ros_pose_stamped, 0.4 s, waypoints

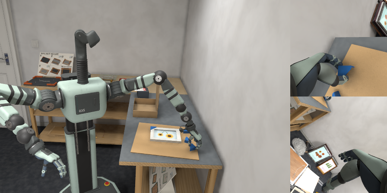R 481 -261 159, 35 -5 -94, 59 78 18, 81, tips 13 -10 103, 18 89 104, 3 90 105, -11 90 102. L 479 561 33, -11 -9 -99, -80 -58 14, 29, tips 13 -18 105, 20 -59 105, 5 -60 105, -8 -34 52. Base. Camera 1278 -325 831, -78 49 -38, 51 86 5
right_pose: {position: {x: 0.4813, y: -0.2614, z: 0.1586}, orientation: {x: 0.326, y: 0.928, z: 0.034, w: 0.176}}
right_gripper: {position: 0.0806}
right_thumb: {thumb_x: 0.0125, thumb_y: -0.0104, thumb_z: 0.1033}
right_index: {index_x: 0.0177, index_y: 0.0890, index_z: 0.1043}
right_middle: {middle_x: 0.0033, middle_y: 0.0896, middle_z: 0.1053}
right_ring: {ring_x: -0.0105, ring_y: 0.0899, ring_z: 0.1022}
left_pose: {position: {x: 0.4793, y: 0.5614, z: 0.0331}, orientation: {x: 0.889, y: -0.452, z: -0.030, w: 0.064}}
left_gripper: {position: 0.0291}
left_thumb: {thumb_x: 0.0130, thumb_y: -0.0180, thumb_z: 0.1046}
left_index: {index_x: 0.0203, index_y: -0.0594, index_z: 0.1048}
left_middle: {middle_x: 0.0050, middle_y: -0.0599, middle_z: 0.1047}
left_ring: {ring_x: -0.0080, ring_y: -0.0342, ring_z: 0.0524}
base: {forward: 0.0000, left: 0.0000, turn_left: 0.000}

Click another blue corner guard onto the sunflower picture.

right_pose: {position: {x: 0.4810, y: -0.2616, z: 0.1588}, orientation: {x: 0.326, y: 0.928, z: 0.034, w: 0.176}}
left_pose: {position: {x: 0.4362, y: 0.5732, z: 0.0717}, orientation: {x: 0.936, y: -0.349, z: 0.026, w: -0.045}}
left_gripper: {position: 0.0138}
left_thumb: {thumb_x: 0.0134, thumb_y: -0.0212, thumb_z: 0.1042}
left_index: {index_x: 0.0200, index_y: -0.0584, index_z: 0.1053}
left_middle: {middle_x: 0.0050, middle_y: -0.0591, middle_z: 0.1051}
left_ring: {ring_x: -0.0088, ring_y: -0.0342, ring_z: 0.0531}
base: {forward: 0.0001, left: 0.0000, turn_left: 0.000}
